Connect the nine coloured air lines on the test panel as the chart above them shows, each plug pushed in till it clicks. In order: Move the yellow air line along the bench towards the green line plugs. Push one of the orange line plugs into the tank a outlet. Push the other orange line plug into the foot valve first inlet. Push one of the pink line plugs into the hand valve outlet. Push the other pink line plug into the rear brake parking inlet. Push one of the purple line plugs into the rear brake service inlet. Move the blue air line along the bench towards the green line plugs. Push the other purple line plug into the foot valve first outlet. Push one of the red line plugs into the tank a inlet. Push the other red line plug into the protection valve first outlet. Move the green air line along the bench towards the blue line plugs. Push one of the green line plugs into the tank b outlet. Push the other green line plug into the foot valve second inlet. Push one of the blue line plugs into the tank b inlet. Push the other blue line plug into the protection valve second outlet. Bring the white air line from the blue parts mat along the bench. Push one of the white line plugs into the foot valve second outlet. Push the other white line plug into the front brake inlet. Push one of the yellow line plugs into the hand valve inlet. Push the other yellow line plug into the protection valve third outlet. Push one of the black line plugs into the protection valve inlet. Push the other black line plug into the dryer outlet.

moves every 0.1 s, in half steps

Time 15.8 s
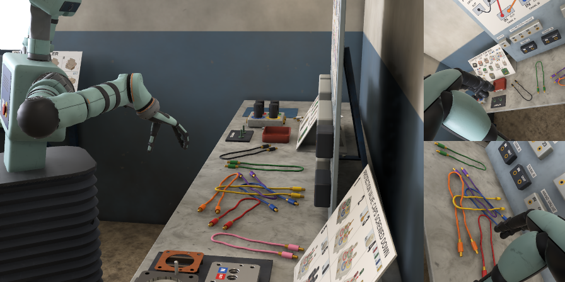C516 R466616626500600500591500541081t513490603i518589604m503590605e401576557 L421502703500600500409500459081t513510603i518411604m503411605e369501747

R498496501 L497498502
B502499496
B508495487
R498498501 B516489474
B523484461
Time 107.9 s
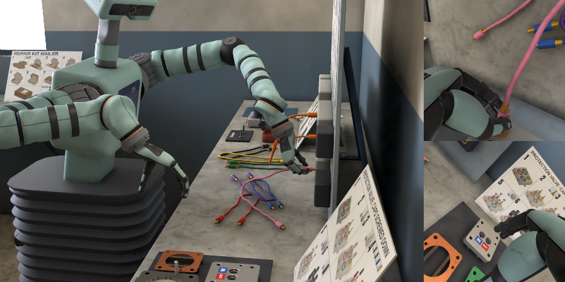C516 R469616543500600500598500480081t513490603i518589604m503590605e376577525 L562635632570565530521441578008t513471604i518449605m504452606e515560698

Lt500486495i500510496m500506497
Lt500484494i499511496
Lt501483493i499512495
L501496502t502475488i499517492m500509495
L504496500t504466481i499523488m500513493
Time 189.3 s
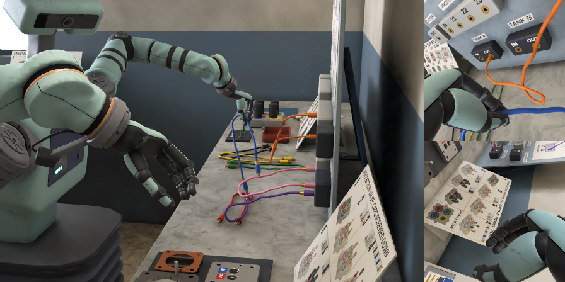C516 R485571420553579468551500586027t513520605i518559606m504559606e382543430 L524613677509599494421503439000t513465605i518459605m503461605e430554681

L495532550500498500500
L492534553500496500500
L490534557499496498500
L489534560499496498500
L488536558502496499500
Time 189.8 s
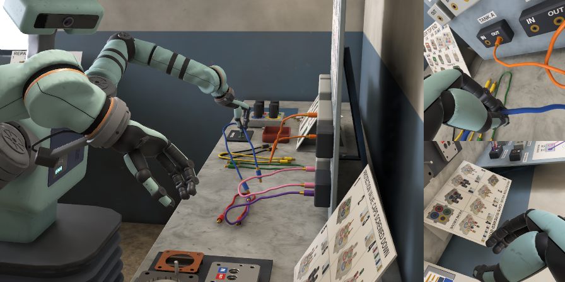C516 R485571420553579468551500586027t513520605i518559606m504559606e382543430 L522623692509599493423503436000t513465605i518459605m503461604e430554681

L489538556502496499500t501492497i499508497
L487538552t501490497
L485540546500498500500t501489496i499509496m500501499
L485542541t501488496i499509496m500502499
L484542535t501487495i499510496
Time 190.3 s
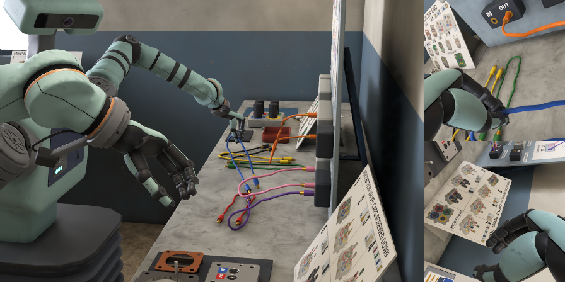C516 R485571420553579468551500586027t513520605i518559606m504559606e382543430 L519635706509599494424503435000t513465605i518459605m503461604e433556681

L484544528
L483546522t501489496i499509496
L482548517t500492498i499506498m501500500
L482546517t500493498
L482548517
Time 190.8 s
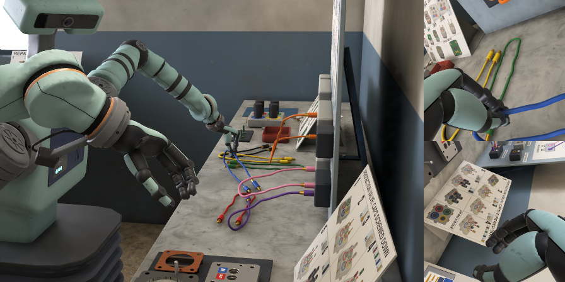C516 R485571420553579468551500586027t513520605i518559606m504559606e382543430 L515648711509599494424503435000t513466605i519460605m504461605e438559681

L482548517
L482546517502498499500
L484542516
L487534513
L487526510500500500500
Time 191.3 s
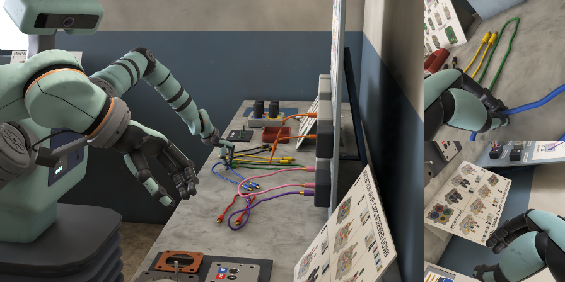C516 R485571420553579468551500586027t513520605i518559606m504559606e382543430 L511662715509599494425503434000t513466605i519459605m504461605e444565681

L491520508
L493510504
hold
hold
hold
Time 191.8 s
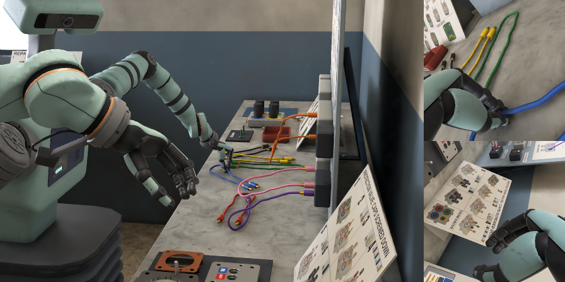C516 R485571420553579468551500586027t513520605i518559606m504559606e382543430 L510664716509599494425503434000t513466605i519459605m504461605e444567682

hold
hold
L497496499
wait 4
Lt500495498i498504498m500498500
Lt500503499i499494501m499491501
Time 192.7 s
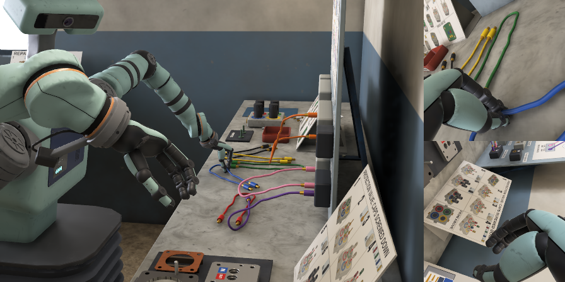C516 R485571420553579468551500586027t513520605i518559606m504559606e382543430 L510664716509599494425503434000t513466605i518459605m504460605e444567682

Lt500512500i500484501m499485502
Lt500514499i500481500m500485500
Lt500512500i500483499m500487500
Li499491499
hold
